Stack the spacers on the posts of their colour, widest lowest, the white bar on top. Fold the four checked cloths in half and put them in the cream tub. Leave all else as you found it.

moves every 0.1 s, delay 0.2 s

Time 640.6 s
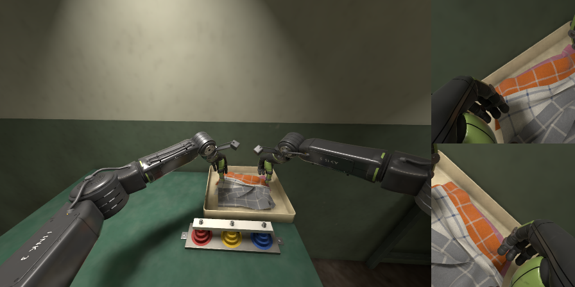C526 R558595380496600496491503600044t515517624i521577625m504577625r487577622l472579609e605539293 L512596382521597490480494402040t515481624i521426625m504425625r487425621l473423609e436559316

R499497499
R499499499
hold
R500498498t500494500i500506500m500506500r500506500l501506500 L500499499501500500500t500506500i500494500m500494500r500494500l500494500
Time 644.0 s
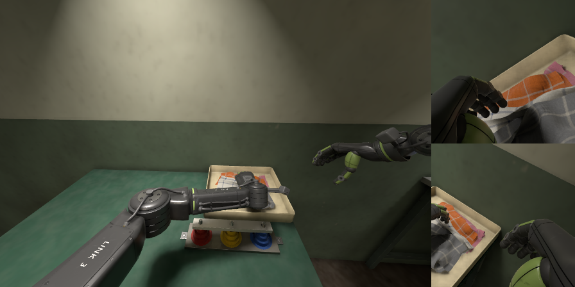C526 R594567349467594509486485598070t515505624i521590625m504589625r487590622l472591608e633547251 L538611379503591541504541409060t515491624i521416625m504416625r487415622l472413609e463570314

L499500505
L497499507
L496499507
L492499506
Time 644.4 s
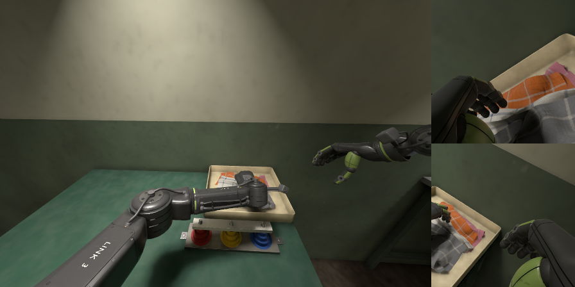C526 R594567349467594509486485598070t515505624i521590625m504589625r487590622l472591608e633547251 L538612382503591541505541409060t515491624i521416625m504416625r487415622l472413609e464571314

L490498503
L488497501
L488497499
L487497499
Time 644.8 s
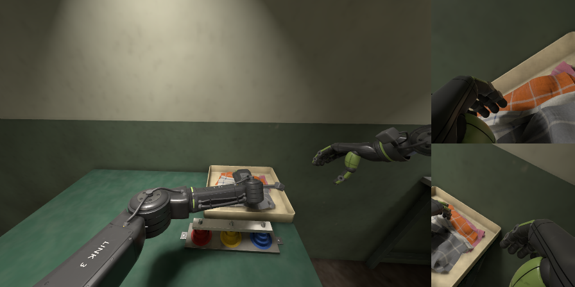C526 R594567349467594509486485598070t515505624i521590625m504589625r487590622l472591608e633547251 L535611384503591541505541409060t515491624i521416625m504416625r487415622l472413609e461571314

L488497498
L487497498
L487497498e489496502
L487497498
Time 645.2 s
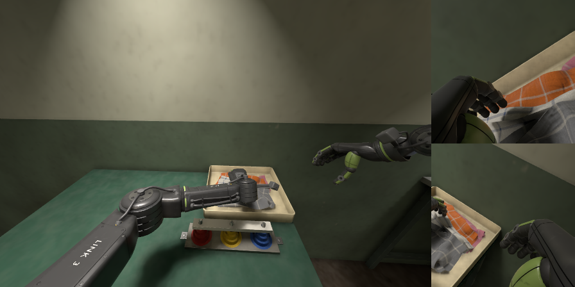C526 R594567349467594509486485598070t515505624i521590625m504589625r487590622l472591608e633547251 L530611384503591541505541409060t515491624i521416625m504416625r487415622l472413609e456571315

L488497498
L489497498
L488497498499499500500
L489497498
